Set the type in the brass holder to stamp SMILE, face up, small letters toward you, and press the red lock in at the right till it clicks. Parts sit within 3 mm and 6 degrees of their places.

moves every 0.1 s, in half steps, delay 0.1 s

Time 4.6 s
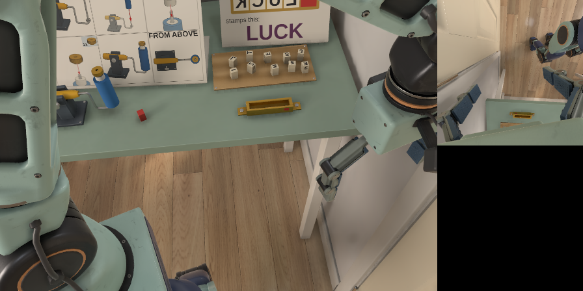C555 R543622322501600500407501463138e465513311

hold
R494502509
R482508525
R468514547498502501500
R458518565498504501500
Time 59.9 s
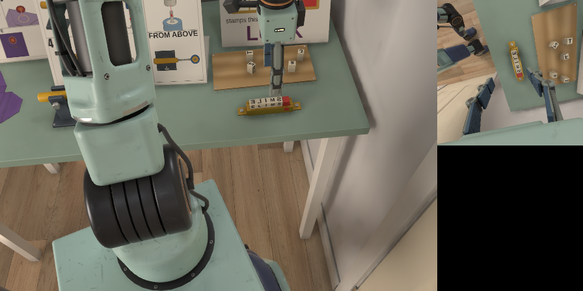C555 R515645401500600501495499600080e461522355

hold
R500500500
hold
hold
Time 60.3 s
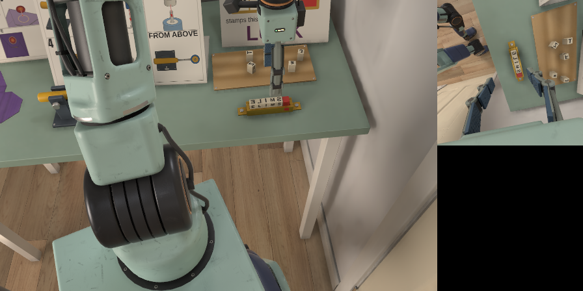C555 R515645401500600501495499600080e461522356

hold
hold
hold
hold
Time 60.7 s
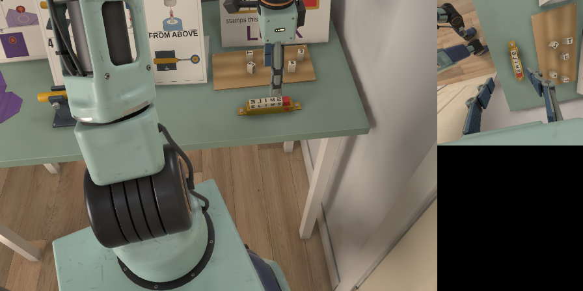C555 R515645401500600501495499600080e461522356

done
